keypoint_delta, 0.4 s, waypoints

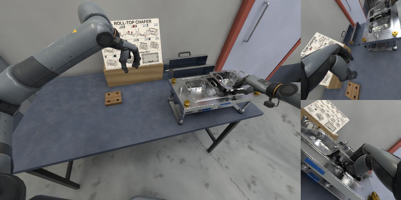R 453 404 473, -14 87 48, -31 -50 81, 0, tips 17 39 123, 24 55 124, 6 52 124, -13 51 120. L -87 275 473, -2 100 0, -61 -1 -80, 39, tips 17 -19 123, 26 -75 125, 6 -75 124, -13 -40 66. Base. Camera 604, 0 71 70, 100 0 0

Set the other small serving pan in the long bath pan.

R498504512508512469504513479t502518493i499487494m500493496r500498499 L500500500497500496502500503t500500500i500500500r500500500 B500500500
